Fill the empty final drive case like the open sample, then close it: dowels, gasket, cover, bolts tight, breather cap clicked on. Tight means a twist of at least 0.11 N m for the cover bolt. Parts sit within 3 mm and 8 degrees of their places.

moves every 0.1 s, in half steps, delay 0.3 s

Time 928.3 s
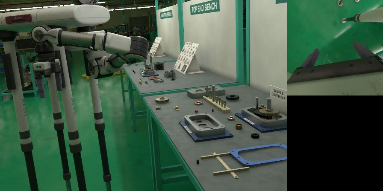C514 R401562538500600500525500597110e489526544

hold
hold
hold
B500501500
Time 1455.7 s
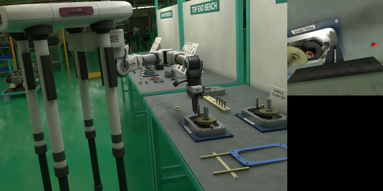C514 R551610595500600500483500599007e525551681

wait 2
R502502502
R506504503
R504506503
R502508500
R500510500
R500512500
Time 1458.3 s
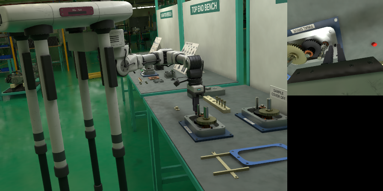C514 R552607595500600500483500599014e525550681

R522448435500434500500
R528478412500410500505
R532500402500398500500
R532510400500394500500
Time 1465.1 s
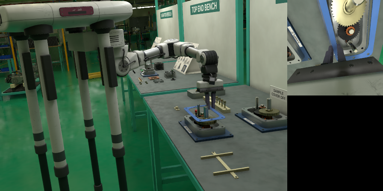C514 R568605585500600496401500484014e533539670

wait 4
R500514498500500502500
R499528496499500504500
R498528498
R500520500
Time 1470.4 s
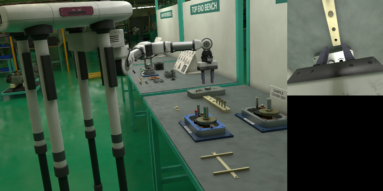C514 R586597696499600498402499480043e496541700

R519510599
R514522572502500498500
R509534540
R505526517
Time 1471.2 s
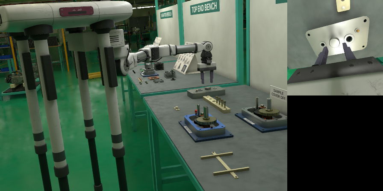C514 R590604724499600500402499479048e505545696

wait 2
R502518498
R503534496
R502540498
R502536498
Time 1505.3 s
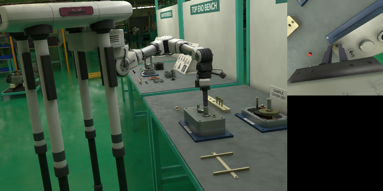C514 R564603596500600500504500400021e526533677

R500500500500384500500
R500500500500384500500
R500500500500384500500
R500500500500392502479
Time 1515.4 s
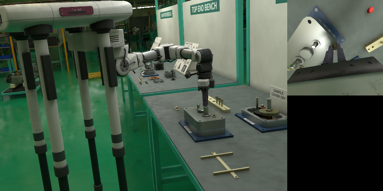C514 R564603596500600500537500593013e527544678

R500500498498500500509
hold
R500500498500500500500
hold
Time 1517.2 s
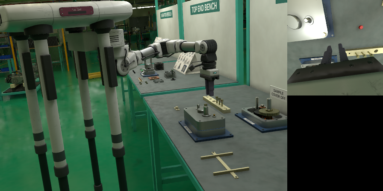C514 R573594609500600500455500589022e522538683

R538508551500402500500
R537508553500402500500
R537508553502404500500
R538506551502404500503
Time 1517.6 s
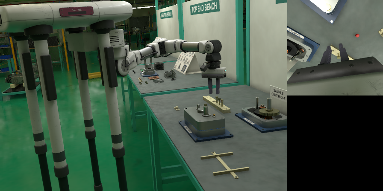C514 R580596619500600500411500546025e519537685

R538508551500406498500
R534512549500412498500
R524524535500434500500
R515532521500460500500
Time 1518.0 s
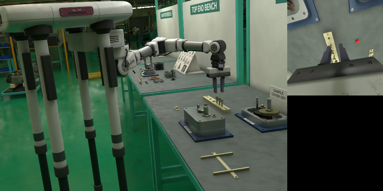C514 R589597632499600500406500466025e517536687

R506524509500482500500
hold
hold
hold
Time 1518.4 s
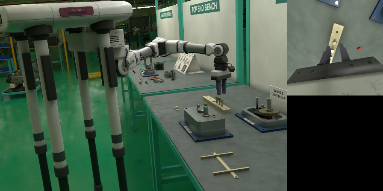C514 R593603638499600500423499436028e518538687

hold
hold
R500500500
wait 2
R500516500
R500532498
R500538498
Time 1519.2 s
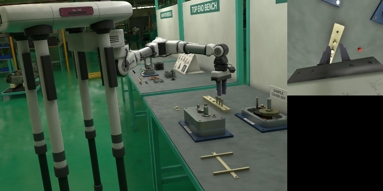C514 R593603637499600500423499436028e518538687

R500532500
R500520500500500498500
R500506500
hold
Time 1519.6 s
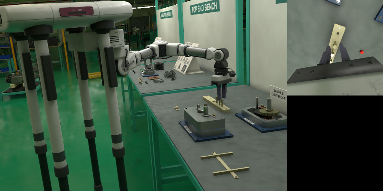C514 R593609637499600500423499436028e518540687

R500498500500500500472
hold
hold
hold
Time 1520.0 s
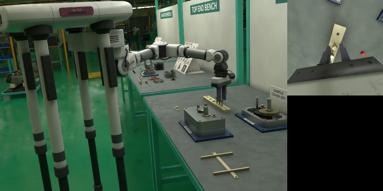C514 R593611637500600500423500436028e518541687

hold
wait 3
R500474500
R499450496500498500500
R486442473500488500500
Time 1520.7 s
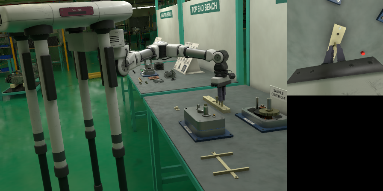C514 R593610637500600500423500436012e518541687

R473448446500476500500
R464456427500470502500
R458466415500466502500e518478479
R457472411500462500500
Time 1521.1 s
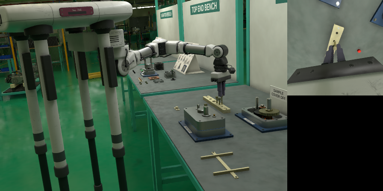C514 R591601633501600500427500432012e518535686

R457472413500462500500
R457470411500462500500
R457470411500462502500
R457470413498462502500
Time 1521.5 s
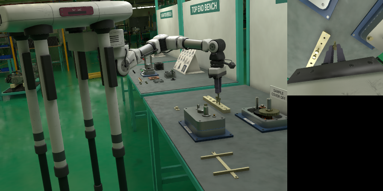C514 R582593615500600501447501415012e522529681

R457470413498462500500
R457472411500462500500
R457472411500462500500e534488447
R457472413500462500500e536504447
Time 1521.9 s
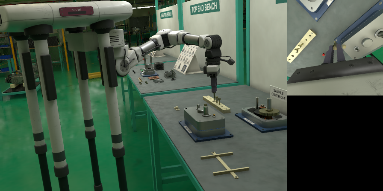C514 R573587596500600500473500404012e527522672

R459472413498462500500e533498443
R459470413500462500500e536504437
R457470411500462502500e533498431
R457472411500462502500e525484427
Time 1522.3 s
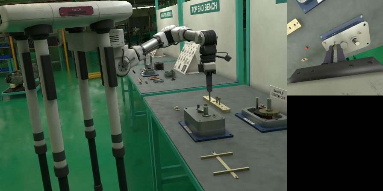C514 R564581576500600501502501400012e535520660

R459478413500462500500e527500426
R459498420500466500500e527512430
R466524429498470500500e521512437
R478550453498478500500
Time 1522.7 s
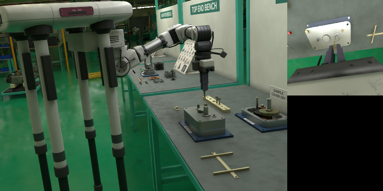C514 R556575559500600501526501403012e540519648

R488568478500488500500
R495566493
R498552498
R500530500
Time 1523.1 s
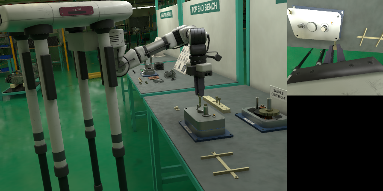C514 R549581544500600500548500412012e545523634

hold
hold
hold
hold
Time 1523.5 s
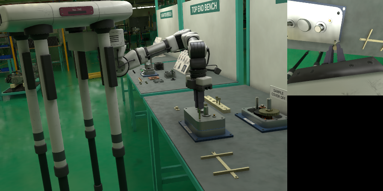C514 R548591544500600501548501412012e546526633

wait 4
R498502500
hold
R500506500
R500508500
R500510500
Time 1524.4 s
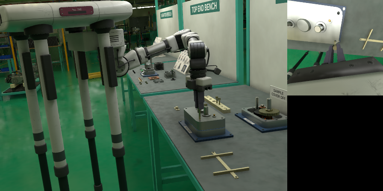C514 R548591544500600501548500412012e546526634

R498514500
R498522500
R500530500
R500532500
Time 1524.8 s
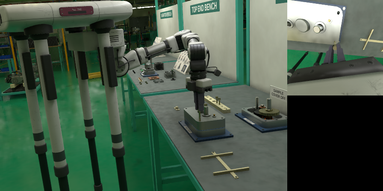C514 R548593544500600500548500412012e547527633

R500530500
R500524500
R500518500
hold
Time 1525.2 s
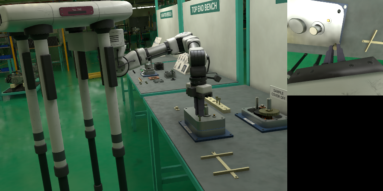C514 R548600544500600501548501412012e548530633

hold
R500502500500548500500
R500500500498596500500
R500500500500614500500
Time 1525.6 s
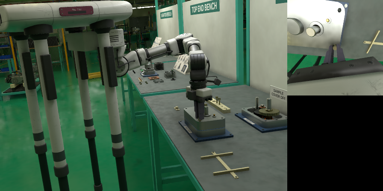C514 R548602544500600500548500412012e548531633

R500500500500616500500e504524503
R498500500500616500500
R498500500500616500500
R498500500500616500500
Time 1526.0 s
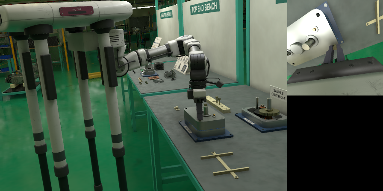C514 R548602544500600500483501401012e548533633

R498500500500614500500
R498500500500614500500
R498500500500616500500
R498500500500616500500
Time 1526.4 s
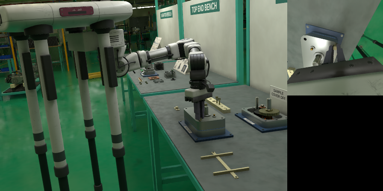C514 R548602544500600500414501449012e549537634

R498500500500616500500
R498500500500616500500e502518502
R498500500500614500500
R498500500500614500500
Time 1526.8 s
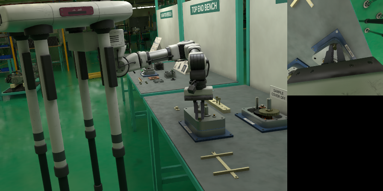C514 R548602544500600500405500532012e549539634

R498500500500616500500
R498500500500616500500
R498500500500616500500
R498500500500616500500
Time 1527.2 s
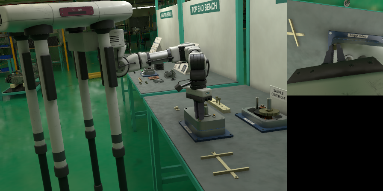C514 R548602544500600500462500593012e549542634

R498500500500616500500
R498500500500614500500e501512496
R498500500500606500510
R498500500500568500509
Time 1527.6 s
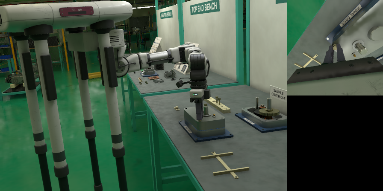C514 R548602544500600500556500583012e549544634

R498500500500526500500
hold
hold
hold
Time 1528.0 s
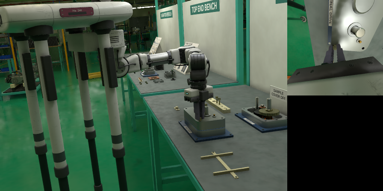C514 R548602544500600500589500545014e549546634

R502500500500490500500
R502500500500450500500
R500500500500408500500
R500500500500388500500
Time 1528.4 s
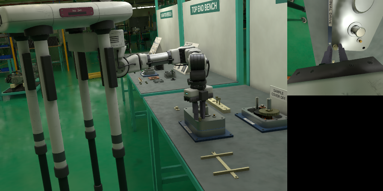C514 R548602544500600500588500547021e549546634

R500500500500384500500e500500498
R500500500500384500500
R500500500500384500500
R500500500500384502500
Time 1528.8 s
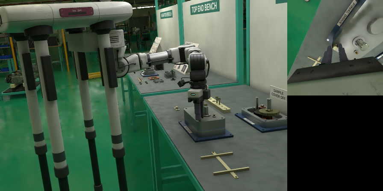C514 R548602544500600500531500595021e549544634

R500500500500382502500
R500500500500382500500
R500500500500384500500
R500500500500384500500
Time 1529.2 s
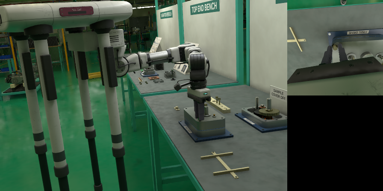C514 R548602544500600500457500590021e549543634

R500500500500384500500
R500500500500384500500
R500500500500384500500
R500500500500384500500e500496502
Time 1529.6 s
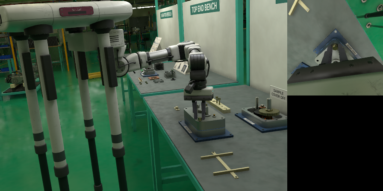C514 R548602544500600500403500525021e549540634

R500500500500384500500
R500500500500382500500
R500500500500382500500
R500500500500384500500
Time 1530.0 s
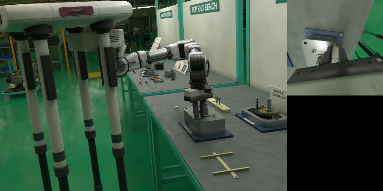C514 R548602544500600500425500434021e549538634

R500500500500384500500
R500500500500384500500
R500500500500384500500
R500500500500384500500
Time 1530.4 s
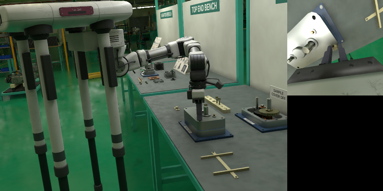C514 R548602544500600500503500400021e548534633

R500500500500392500479
R498500500500432500500
R500500500500474500500
hold
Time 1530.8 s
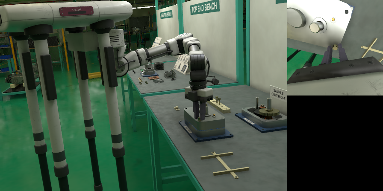C514 R548602544500600500577500436021e548530633

hold
hold
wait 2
R500500500500550500500
R500500500500598500500
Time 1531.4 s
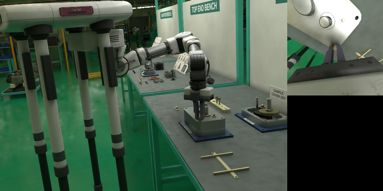C514 R548602543500600500584500446012e547529633

R500500500500614500500e505528505
R500500500500616500500
R500500500500616500500
R500500500500616500500
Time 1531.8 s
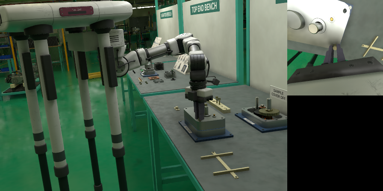C514 R548602543500600500551500414012e548531633

R500500500500616500500
R500500500500618500500
R500500498500618500500
R500500498500616500500
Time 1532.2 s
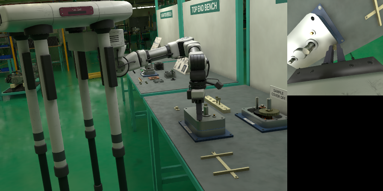C514 R548602544500600500467500406012e548535634

R500500498498616500500
R500500498498616500500
R500500498500616500500e502518500
R500500498500618500500
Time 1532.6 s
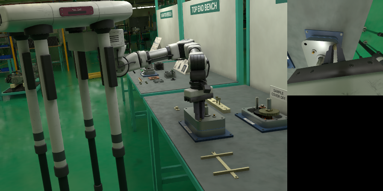C514 R548602544500600500406500465012e549538634

R498500498500618500500
R498500498500616500500
R498500498500616500500
R498500498500616500500
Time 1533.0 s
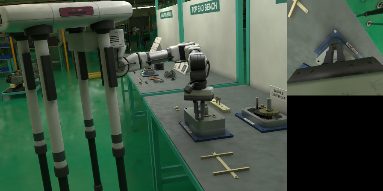C514 R548602544500600500413500549012e549541634

R498500498500618500500
R498500498500618500500
R498500498500616500500e502516502
R498500500500616500500
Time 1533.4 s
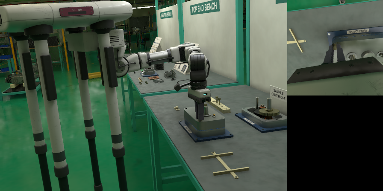C514 R548602544500600500493500600012e549543634

R498500500500618500500
R498500500500610500510
R498500500500568500509
R498500500500524500500
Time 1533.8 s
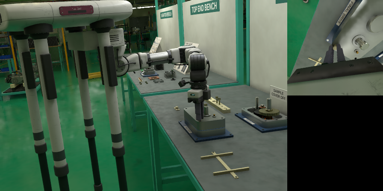C514 R548602544500600500572500570012e549545634

hold
hold
hold
R500500500500492500500
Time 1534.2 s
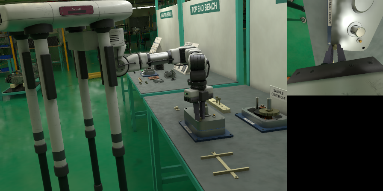C514 R548602543500600500589500545021e550545634

R500500500500452500500
R500500500500408500500
R500500500500388502500
R500500500500384502500
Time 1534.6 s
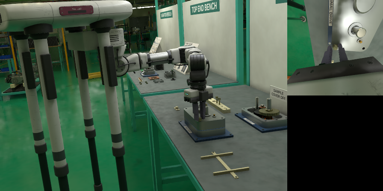C514 R548602543500600500582500558021e549545634

R502500500500382500500e500500502
R502500500500382500500
R500500500500384500500
R500500500500384500500
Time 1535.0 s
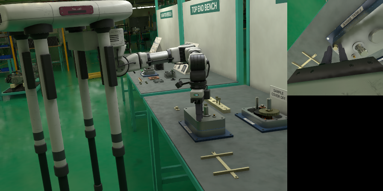C514 R548602543500600500510500600021e549544634

R500500500500384500500
R500500500500384500500
R500500500500384502500
R500500500500384502500
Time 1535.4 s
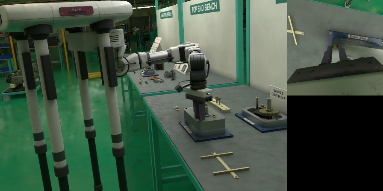C514 R548602543500600500438500579021e549543634

R500500500500382500500
R500500500500382500500
R500500500500384500500e498492498
R500500500500384500500
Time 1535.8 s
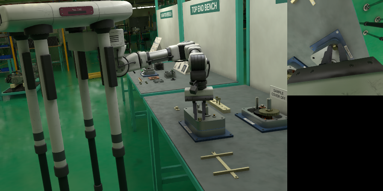C514 R548602543500600500400500492021e549539634

R500500500500384500500
R500498500500384500500
R500500500500384500500
R500500500500384500500e498488498
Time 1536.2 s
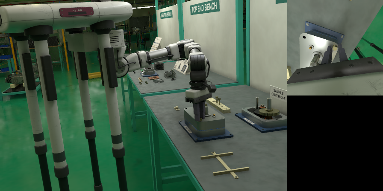C514 R548602543500600500433500426021e549538634

R500500500500384500500
R500500500500382500500
R500500500500382500500
R500500500500392500479
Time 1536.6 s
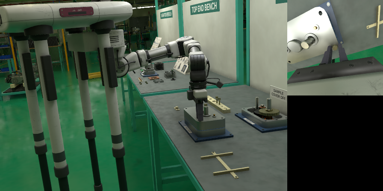C514 R548602543500600500514500401021e548535633

R500500500500432502500
hold
R500500500500496500500
hold
